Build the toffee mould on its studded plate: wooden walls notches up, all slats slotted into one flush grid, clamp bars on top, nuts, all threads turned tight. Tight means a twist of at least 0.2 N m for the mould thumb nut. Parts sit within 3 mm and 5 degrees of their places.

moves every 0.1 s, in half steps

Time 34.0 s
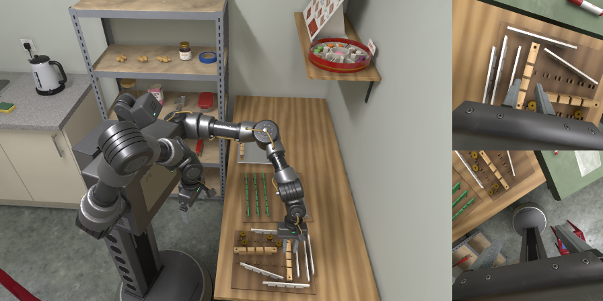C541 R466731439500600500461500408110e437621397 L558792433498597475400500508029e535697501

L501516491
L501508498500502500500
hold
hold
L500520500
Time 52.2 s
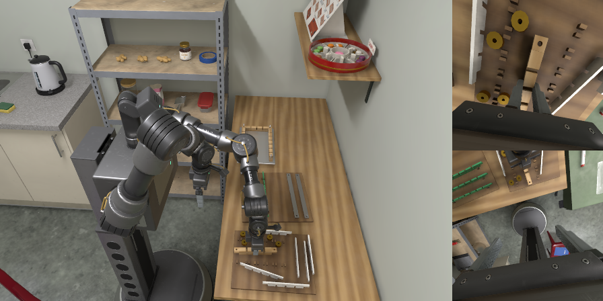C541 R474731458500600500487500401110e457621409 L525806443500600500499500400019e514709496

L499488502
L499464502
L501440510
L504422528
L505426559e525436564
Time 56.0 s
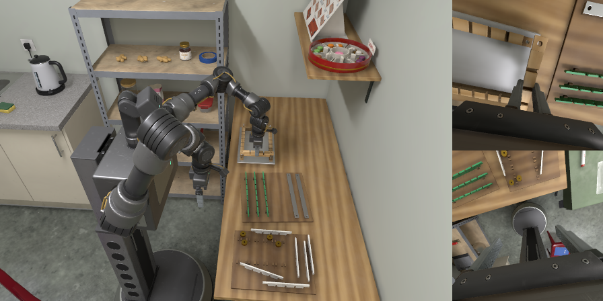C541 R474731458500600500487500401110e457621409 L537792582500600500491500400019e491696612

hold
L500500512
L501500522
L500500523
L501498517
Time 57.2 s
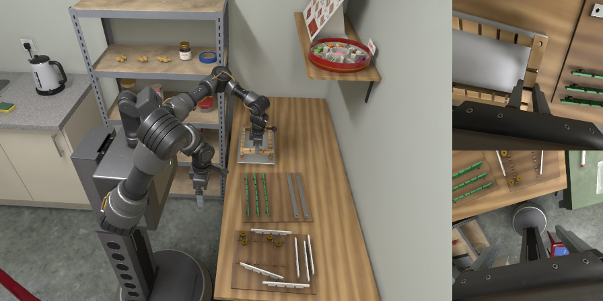C541 R474731458500600500487500401110e457621409 L537792587500600500491500400019e489697613

L500508500
L500510500
L500512500
L498510499
L498510499
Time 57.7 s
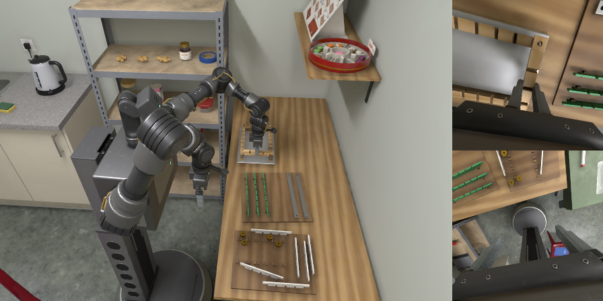C541 R474731458500600500487500401110e457621409 L537795587500600500491500400019e490698613

L500510500
L500512500
L500512500
L500512500
L500512500
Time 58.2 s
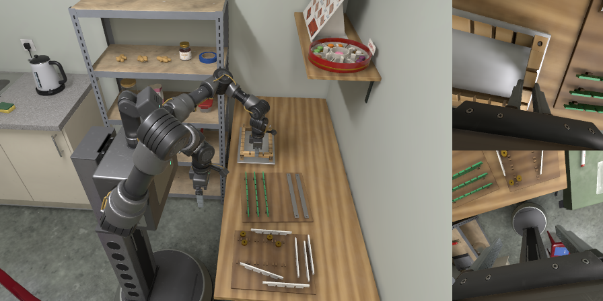C541 R474731458500600500487500401110e457621409 L537798587500600500491500400019e490700612

L498512499
L499510497
L501510498
L500512500
L498512499
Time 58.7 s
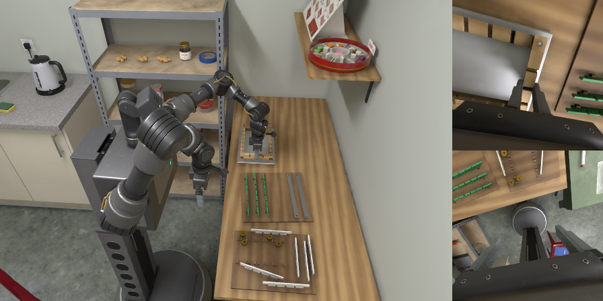C541 R474731458500600500487500401110e457621409 L537802587500600500491500400019e491701612

L498510499
L501510498
L501512498
L500512500
L498510499
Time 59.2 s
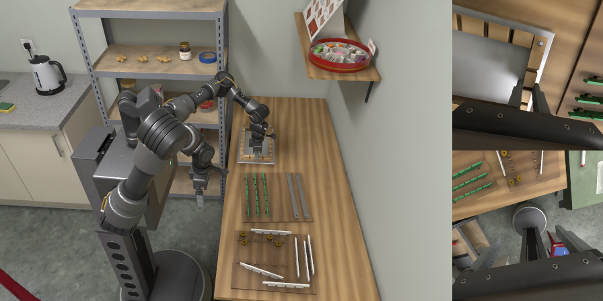C541 R474731458500600500487500401110e457621409 L537805587500600500491500400019e492703611

L498506499
hold
hold
L500502500500500500510
hold
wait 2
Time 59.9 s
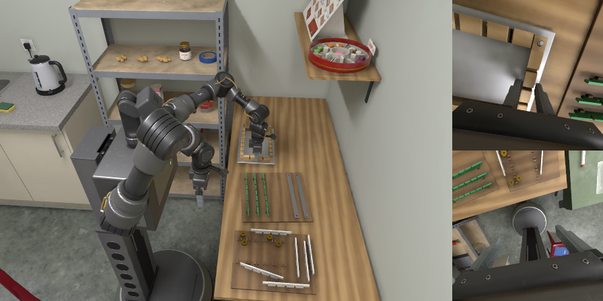C541 R474731458500600500487500401110e457621409 L537805587500600500491500400029e492703611

L500498500
L498476499
L499450497500498500500
L502430480500486500500
L503428460500470500500e505464491
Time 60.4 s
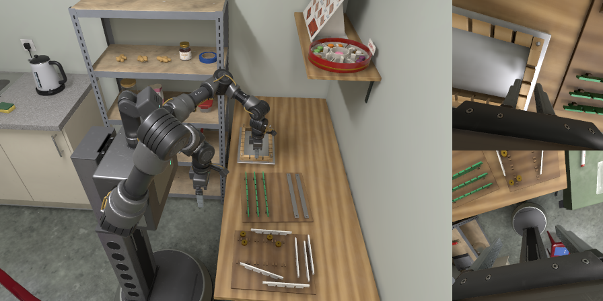C541 R474731458500600500487500401110e457621409 L537797585500600500495500400029e490700612

Re498502499 L507444434500452500500
L508468416502440501500
L510488406502432501500
L507500406499430502500
L508500405497428501500
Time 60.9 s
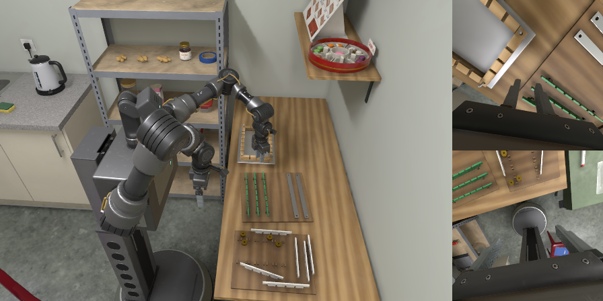C541 R474731458500600500487500401110e457621409 L540789565500600500545500411029e499696603

L507500406500430500500
L507500406500428500500
L508500405500428500500e545500436
L508500405500428500500e545486424
L510502406500430500500
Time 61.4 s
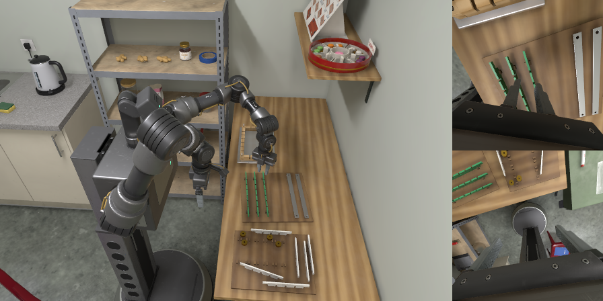C541 R474731458500600500487500401110e457621409 L542789541500600500589500454029e511696587

L508506416500436500500
L505510429499446502500
L504516446500458500500
L504520463498470499500
L502520478498484499500
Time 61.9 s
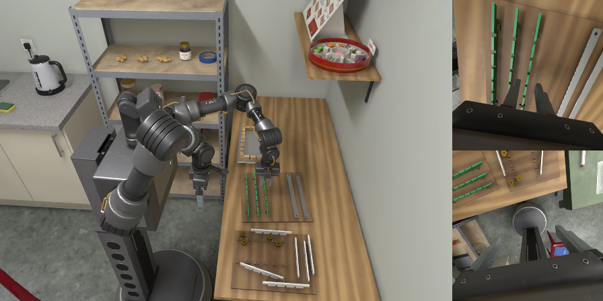C541 R474731458500600500487500401110e457621408 L543792524500600500600500496029e518700574

L500516488500492500500
L500508496
hold
hold
L499500502
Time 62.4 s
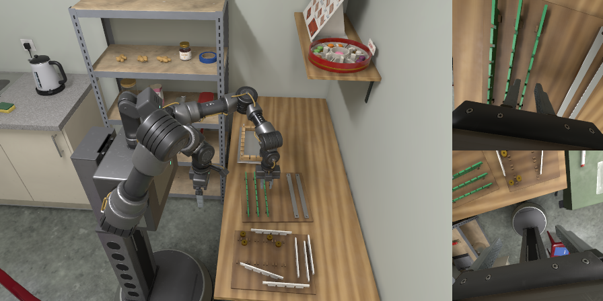C541 R474731458500600500487500401110e457621408 L544795523500600500600500500029e519701572

hold
hold
hold
L499500502
hold
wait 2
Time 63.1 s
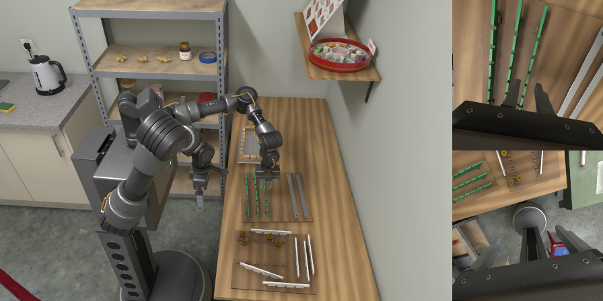C541 R474731458500600500487500401110e457621408 L543795523500600500600500500029e518701572

L500520500500500500485
L500540500
L500550500
L501544498
L500534500e502514492
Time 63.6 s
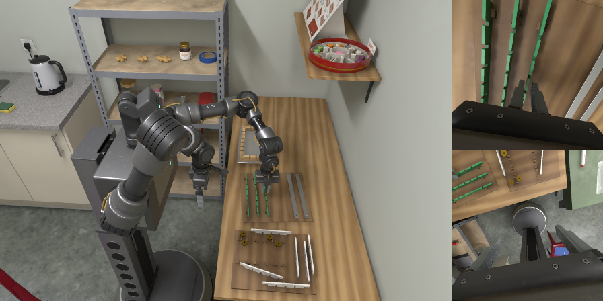C541 R474731458500600500487500401110e457621408 L544803523500600500600500499014e519707571

L500522500e499508497
hold
L498504499
hold
hold
L500498500500500500485
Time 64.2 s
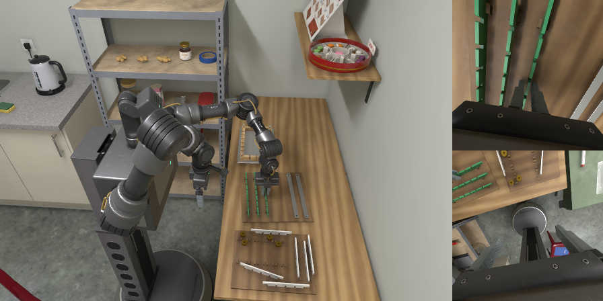C541 R474731458500600500487500401110e457621409 L544806523500600500600500500014e519709571

hold
hold
hold
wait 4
L500488500
L500466500
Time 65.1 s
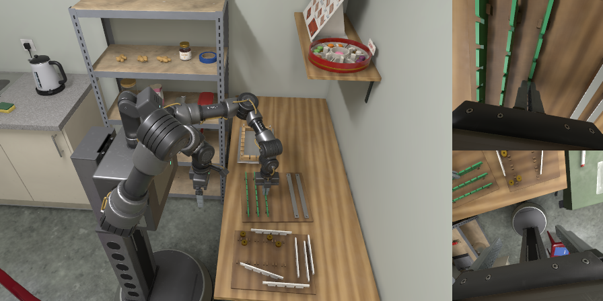C541 R474731458500600500487500401110e457621409 L544806523500600500600500499004e519708571

L500440507
L498424522
L496430549500502500500
L498450582e467462571
L497474607e457476584
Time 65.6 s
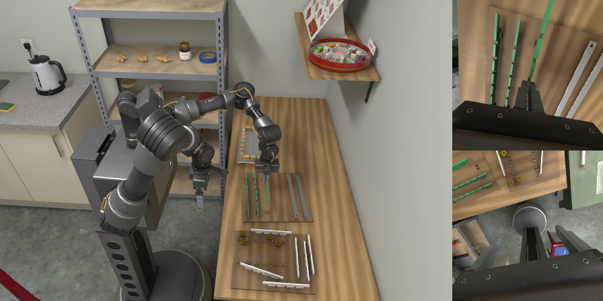C541 R474731457500600500487500401110e457621409 L543790532500600500600500499004e515698581

L498490617499502502500e453488583
L497500619500504500500
L498500617
L496500616502504501500
L497498615502504501500
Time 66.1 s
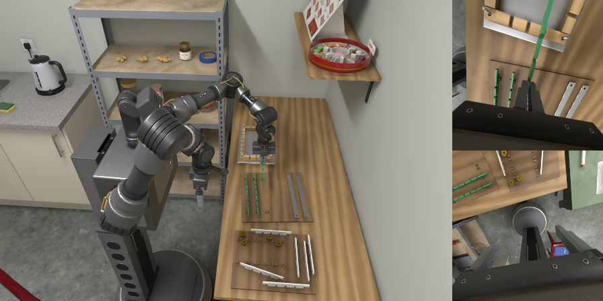C541 R474731458500600500487500401110e457621409 L542789562500600500600500496004e502697601

L496500616500504500500
L497500619501504498500e449500551
L496500616e455498541
L498498617501502498500e458500535
L497500615500502500500e464506530
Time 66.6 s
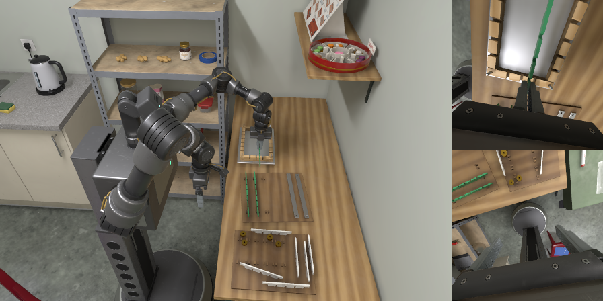C541 R474732458500600500487500401110e457621409 L541789592500600500600500493004e489698613

L497502615e470506524
L498510606503502499500e479506516
L499518592e488506509
L499526569e494512506
L498530543500500500500
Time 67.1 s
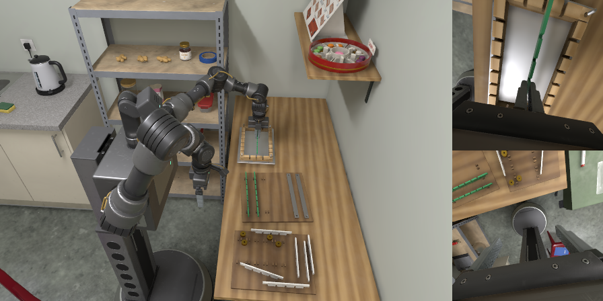C541 R474731458500600500487500401110e457621409 L540793617500600500600500492004e484699617

L499528521
L500520507
L499512502
hold
hold
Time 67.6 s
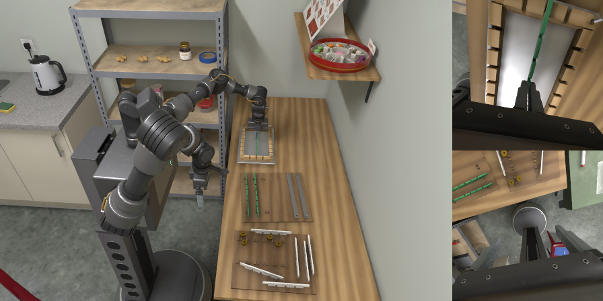C541 R474731458500600500487500401110e457621409 L540797620500600500600500491004e484702617

L501500498
hold
L501502498503500499500
L500502500
L500504500504500500500
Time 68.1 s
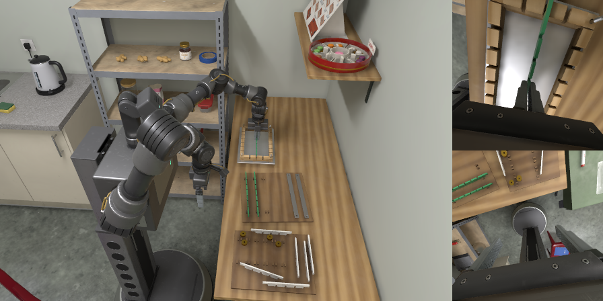C541 R474731458500600500487500401110e457621409 L540798620500600501600500492004e485702617

L500508500503500499500
L498510499
L498512499
L500512500
L500512500
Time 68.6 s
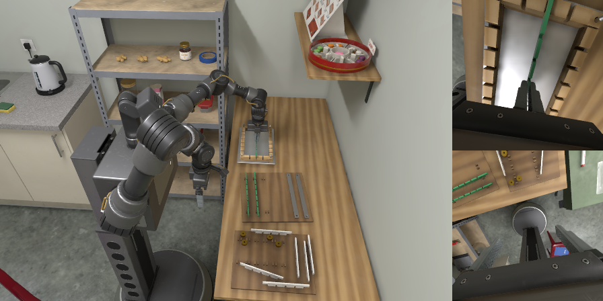C541 R474731458500600500487500401110e457621409 L540801620500600502600500492004e485703616

L500508500
L501506498
hold
L499502497
L499502497
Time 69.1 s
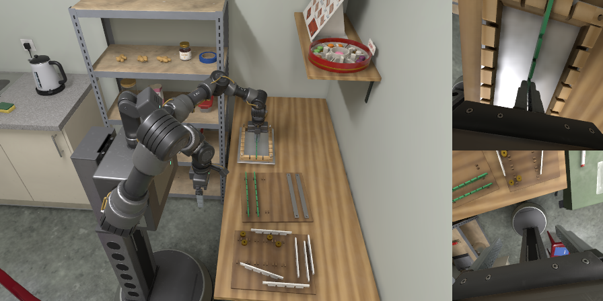C541 R474731458500600500487500401110e457621409 L540802620500600502600500491004e485704616

L498504499
L500506500
L500508500497500501500
L500510500
L500510500497500501500
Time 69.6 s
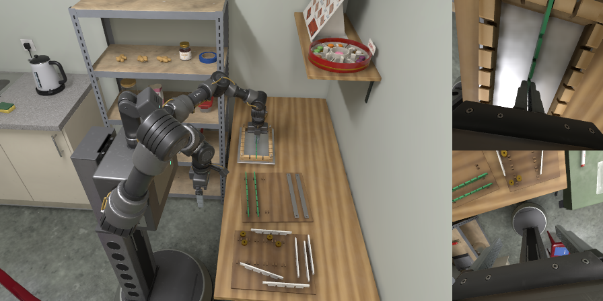C541 R474731458500600500487500401110e457621409 L540804620500600501600500492004e486705616

L500510500
hold
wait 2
L499504502500500500511
hold
hold
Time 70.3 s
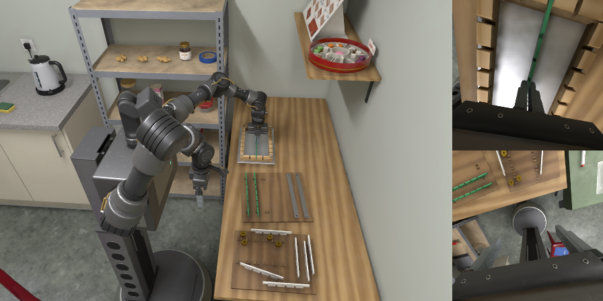C541 R474731458500600500487500401110e457621409 L540805620500600500600500492004e486706615

hold
L500496500
L499476497
L499452495
L498432485
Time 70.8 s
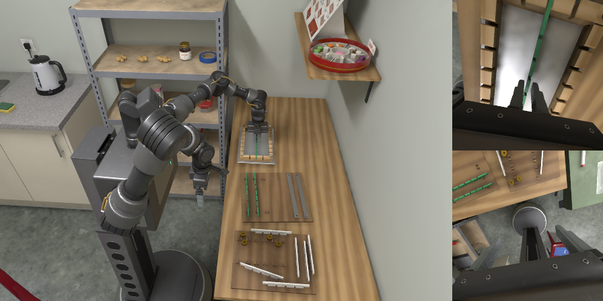C541 R474731458500600500487500401110e457621409 L540801620500600500600500492015e485704616

L497428466
L495444434
L492468404499498502500
L489486389
L490496384500496500500
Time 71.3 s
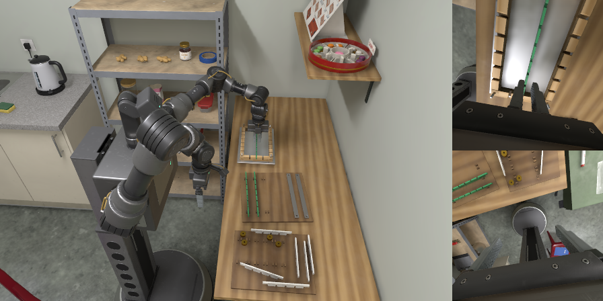C541 R474731458500600500487500401110e457621409 L539789602500600500600500493015e484699617

L490500384500496500500
L490500384e539492470
Re502498501 L489500386499496502500e543490463
L489500386
L489502386499496502500
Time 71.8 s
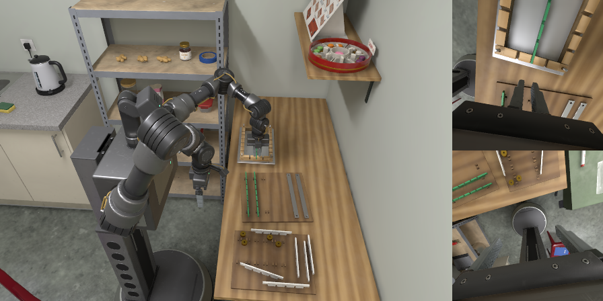C541 R474732458500600500487500401110e457621409 L536790573500600501600500496015e494698609

L491498385
L490500384498496499500
L489500386e555486428
L490500384e557476415
L489500389499498502500e553482415
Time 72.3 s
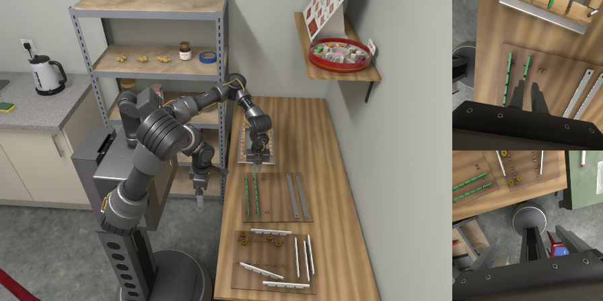C541 R474731458500600500487500401110e457621409 L534790544501600500600499498015e508696592

L490504399
L491514418
L495518441
L497520461
L498520480
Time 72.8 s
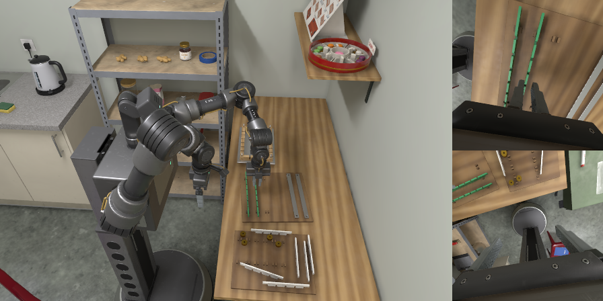C541 R474731458500600500487500401110e457621409 L532793524500600500600500499015e517698577

L498516492
hold
L500502500
hold
hold
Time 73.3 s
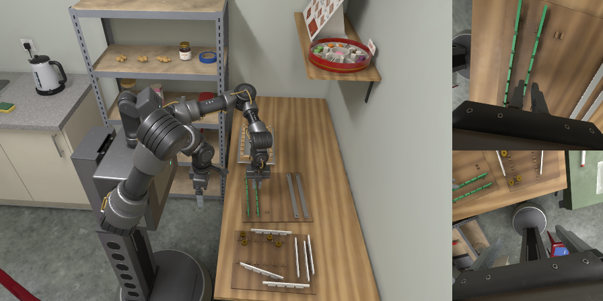C541 R474731458500600500487500401110e457621409 L532795523500600500600500499015e517700576

L500520500
L500538500
L500548500
L500544500
L500534500
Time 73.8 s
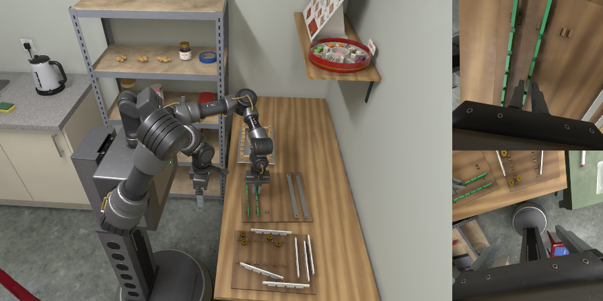C541 R474731458500600500487500401110e457621409 L532804523499600500600501499015e518706575

L500522500
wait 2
L500500500
hold
L500500500500500500485
hold
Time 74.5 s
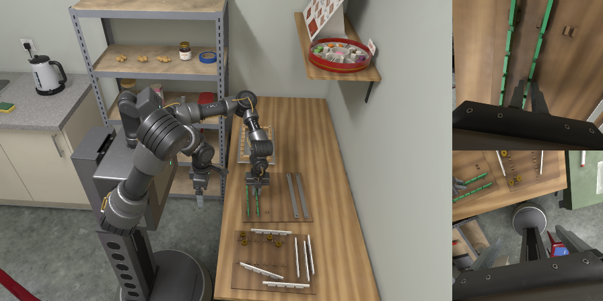C541 R474731458500600500487500401110e457621409 L532806523500600500600500499012e518708574

hold
hold
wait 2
L498496499
L498476499e502478501
L501452503e498462508
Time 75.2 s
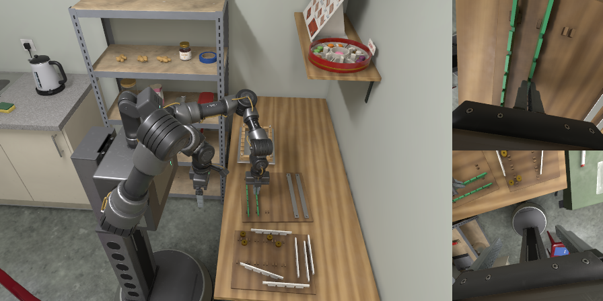C541 R474731458500600500487500401110e457621409 L532805523500600500600500499004e518706574

L502430515e490450520
L504424533e482446538
L510438564
L518462595500502500500
L520486614
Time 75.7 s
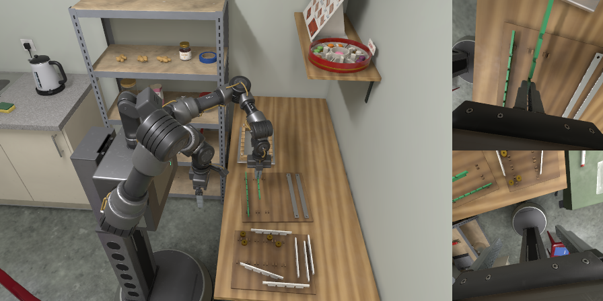C541 R474731458500600500487500401110e457621409 L535789538500600500600500498004e512696586

L521496617500504500500
L522500616e452498569
L522500616501504498500e454494558
L521498613501504498500
L520500614
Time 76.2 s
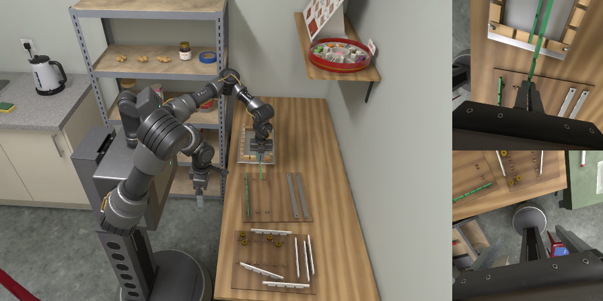C541 R474732458500600500487500401110e457621409 L540789565500600499600500495004e499695603

L522498616502502501500
L522500616502504501500
L520500614
L521500617501504498500
L520502614e486500512
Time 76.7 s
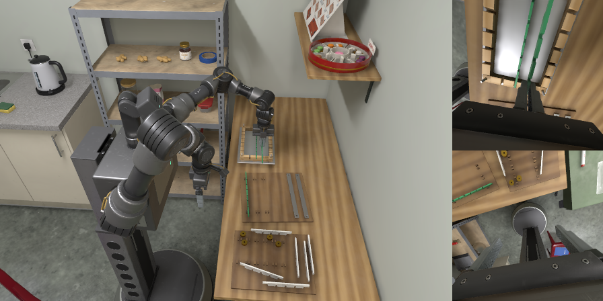C541 R474731458500600500487500401110e457621409 L545789598500600499600500492004e491697611

L521504610e495500504
L519512597e504510498
L516522579e510524494
L512530554e513530489
L507532532
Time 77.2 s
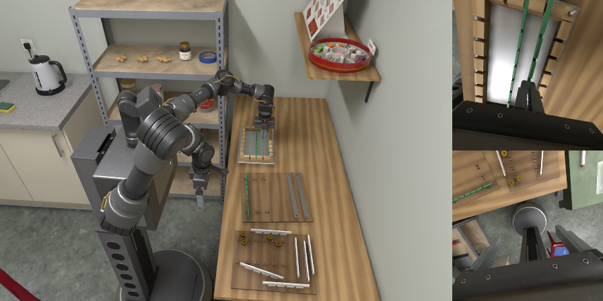C541 R474732458500600500487500401110e457620409 L549794618500600499600500492004e492700611

L502526513
L501514503
L501506498
L500502500
hold
hold
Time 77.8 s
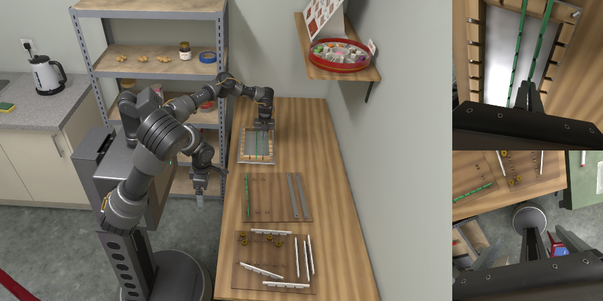C541 R474731458500600500487500401110e457621409 L549797619500600500600500492004e493703610

hold
L501502498503502499500
L501504498504502500500
L500508500504500500500
L500510500
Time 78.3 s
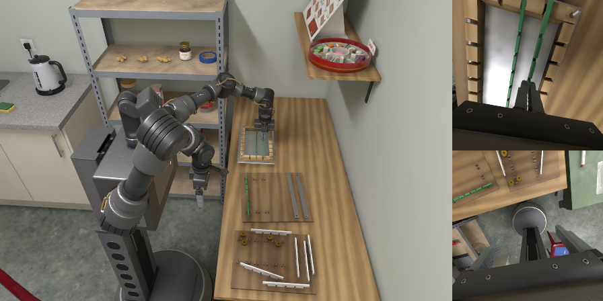C541 R474731458500600500487500401110e457621409 L549799619500600502600500491004e494703609

L500512500
L500512500
L498510499
L498510499
L498508499
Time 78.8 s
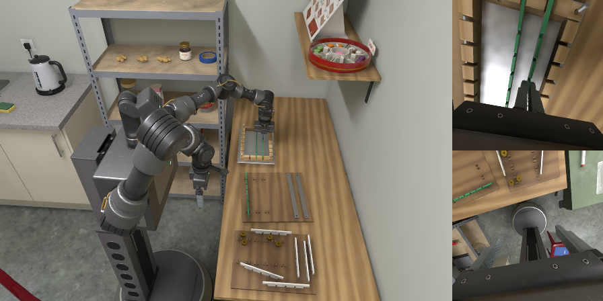C541 R474731458500600500487500401110e457621409 L549802619500600502600500491004e494705609

hold
L501502498
L499502497
L499504497
L500504500498500499500
